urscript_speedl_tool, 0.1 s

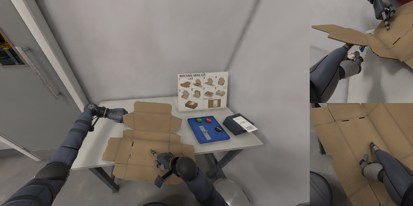R 39 609 193, -5 99 -13, -48 9 87, 0, tips 31 83 87, 25 150 89, 6 40 64, -10 38 58, -21 38 55. L -170 519 439, 49 82 31, -87 41 28, 0, tips 31 -83 87, 33 -140 100, 6 -40 64, -9 -38 59, -21 -38 54. Base. Camera 1381, 0 64 77, 100 0 0

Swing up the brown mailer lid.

speedl(in_tool([0.000, 0.000, 0.000, 0.00, 0.00, 0.00]), a=5) # right
rq_move(255) # right
set_thumb([0.000, 0.000, 0.000]) # right
set_index([0.016, -0.004, 0.006]) # right
set_middle([0.000, 0.000, 0.000]) # right
set_ring([0.000, 0.000, 0.000]) # right
set_little([0.000, 0.000, 0.000]) # right
speedl(in_tool([0.073, -0.031, -0.073, -0.32, -0.17, 0.56]), a=5) # left
rq_move(255) # left
set_thumb([0.000, 0.000, 0.000]) # left
set_index([-0.042, -0.022, -0.017]) # left
set_middle([0.000, 0.000, 0.000]) # left
set_ring([0.000, 0.000, 0.000]) # left
set_little([0.000, 0.000, 0.000]) # left
set_base([0.000, 0.000, 0.00])
